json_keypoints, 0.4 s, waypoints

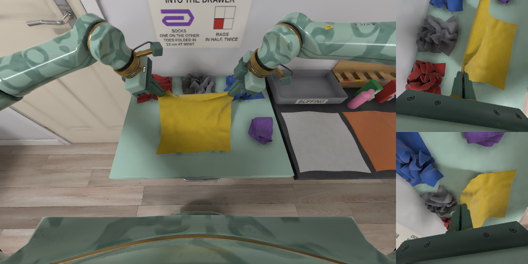R 533 -116 902, 20 34 -92, -98 3 -20, 2. L 531 127 903, 20 -36 -91, -98 -4 -19, 2. Base. Head 0 60. Camera 168 0 1272, 50 0 -87, 0 -100 0
{"right": {"points": [508.9, -156.0, 1012.5, 543.6, -116.0, 904.3, 522.0, -115.3, 899.8]}, "left": {"points": [506.8, 169.7, 1012.9, 519.6, 126.2, 901.2, 541.4, 127.2, 905.6]}, "base": [0.0, 0.0, 0.000], "head": [-0.001, 1.052]}

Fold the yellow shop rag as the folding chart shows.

{"right": {"points": [513.2, -155.6, 1010.1, 547.8, -116.0, 901.7, 527.3, -115.4, 897.4]}, "left": {"points": [511.9, 169.7, 1010.4, 525.9, 126.7, 898.8, 546.0, 127.5, 902.9]}, "base": [0.2, 0.0, 0.000], "head": [-0.001, 1.053]}
